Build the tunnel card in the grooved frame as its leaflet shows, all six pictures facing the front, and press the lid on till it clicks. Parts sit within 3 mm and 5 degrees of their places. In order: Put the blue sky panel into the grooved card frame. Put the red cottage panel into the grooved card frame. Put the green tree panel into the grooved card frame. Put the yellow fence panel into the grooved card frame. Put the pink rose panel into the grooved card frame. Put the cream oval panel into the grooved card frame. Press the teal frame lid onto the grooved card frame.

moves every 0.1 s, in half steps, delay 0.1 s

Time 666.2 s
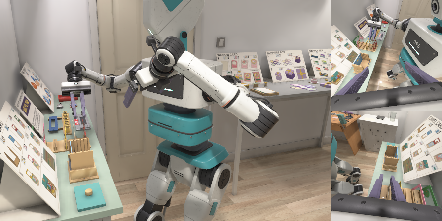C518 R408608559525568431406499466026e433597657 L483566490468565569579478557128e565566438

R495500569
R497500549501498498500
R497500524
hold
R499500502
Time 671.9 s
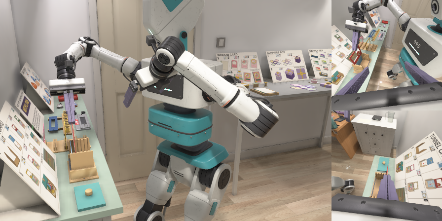C518 R416595502524573436406500465001e403538620 L483566490468565569579478557128e565566438

R498506508492500498500
R498508506492500498500
R497506503495500496500
hold
R499500502
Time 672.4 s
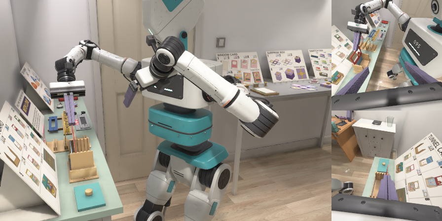C518 R416596503525569432406500465001e403543624 L483566490468565569579478557128e565566438

hold
hold
R500514500
R500530500
R500548500
R499560502
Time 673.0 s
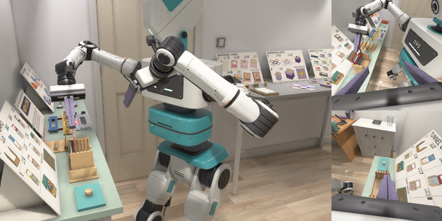C518 R416602503525569432406500465001e402544623 L483566490468565569579478557128e565566438

R499558502
R500550500
R500538500e496502491
R500526500500500500513e497500495
R500512500e499500498
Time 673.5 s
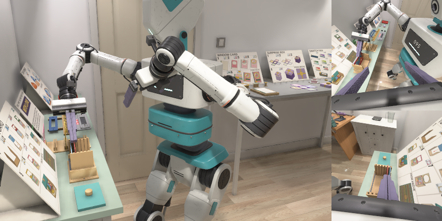C518 R416615503526569432406500465001e401546621 L483566490468565569579478557128e565566438

hold
hold
R500500500
hold
hold
R493486510500500500507
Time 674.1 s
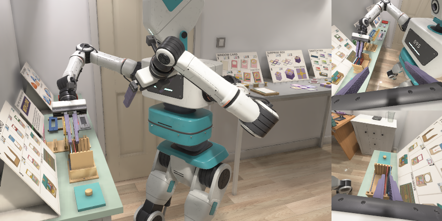C518 R416615503525569432406500465014e401546621 L483566490468565569579478557128e565566438

R483472522500500500512
R460468539501500502500
R435474555505500504500
R423486562508500502500
R416496562508500502500
